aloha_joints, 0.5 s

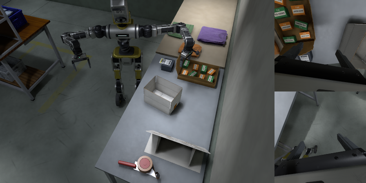R joints 67 78 -49 121 89 -90 21, 407 -320 307, 32 11 -94, 34 -94 0, 110. L joints 86 100 -74 97 92 -101 47, 299 551 282, 0 0 -100, 76 -65 0, 110. Torso joints 472. Base. Camera 1549 244 1411, -63 -6 -77, -5 100 -4
[1.494, 1.745, -1.295, 1.695, 1.611, -1.771, 0.819, 1.00, 1.176, 1.367, -0.848, 2.109, 1.547, -1.575, 0.364, 1.00, 0.472, 0.000, 0.000, 0.000]

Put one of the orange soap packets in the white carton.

[1.494, 1.746, -1.295, 1.695, 1.611, -1.771, 0.817, 1.00, 1.176, 1.362, -0.850, 2.107, 1.545, -1.576, 0.366, 1.00, 0.472, 0.026, 0.001, 0.102]
